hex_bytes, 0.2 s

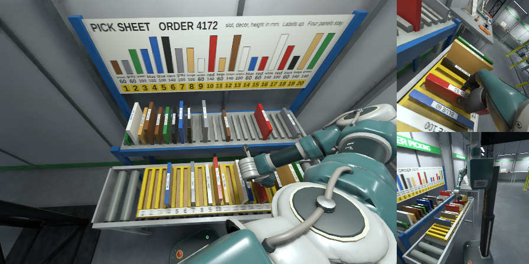R 288 691 248, 0 100 8, 100 -1 5, 3, tips 15 36 124, 15 61 125, 7 45 62, -10 42 56, -22 42 51. Base. Head -26 52. Camera 1578, 0 79 61, 100 0 0

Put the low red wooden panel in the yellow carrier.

7FB8068377E67FE7FDFFF800800800800800800800800800800800800800800800800800800800800
